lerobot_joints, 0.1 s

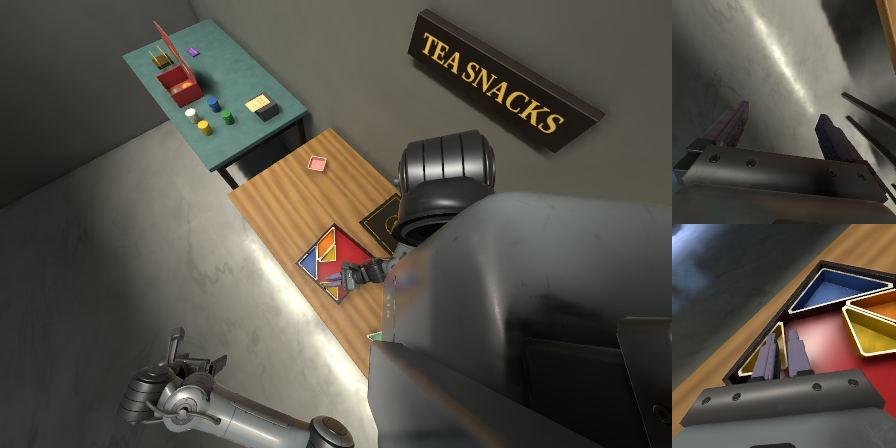R joints -24 34 -64 91 48 -4 -145, 202 -159 858, 79 20 -58, 17 -98 -11, 16. L joints 15 -5 -15 92 8 -103 101, 514 113 1049, 7 -6 -100, -100 -6 -6, 94. Torso joints 655. Base. Head -83 69. Camera 167 -55 1762, 4 -36 -93, -99 -12 0
{"right_j1.pos": -24.5, "right_j2.pos": 34.5, "right_j3.pos": -64.0, "right_j4.pos": 91.1, "right_j5.pos": 47.7, "right_j6.pos": -3.8, "right_j7.pos": -145.2, "right_grip.pos": 17, "left_j1.pos": 15.0, "left_j2.pos": -4.8, "left_j3.pos": -14.7, "left_j4.pos": 91.6, "left_j5.pos": 7.6, "left_j6.pos": -102.7, "left_j7.pos": 101.1, "left_grip.pos": 100, "t1.pos": 655.2, "forward.pos": 0.0, "left.pos": 0.0, "turn_left.pos": 0.0, "pan.pos": -83.3, "tilt.pos": 68.8}

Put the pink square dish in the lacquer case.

{"right_j1.pos": -24.8, "right_j2.pos": 35.3, "right_j3.pos": -64.0, "right_j4.pos": 92.8, "right_j5.pos": 48.0, "right_j6.pos": -4.5, "right_j7.pos": -145.8, "right_grip.pos": 17, "left_j1.pos": 15.0, "left_j2.pos": -4.9, "left_j3.pos": -14.7, "left_j4.pos": 91.6, "left_j5.pos": 7.6, "left_j6.pos": -102.6, "left_j7.pos": 101.1, "left_grip.pos": 100, "t1.pos": 655.2, "forward.pos": -0.3, "left.pos": 0.1, "turn_left.pos": 0.0, "pan.pos": -83.3, "tilt.pos": 68.8}
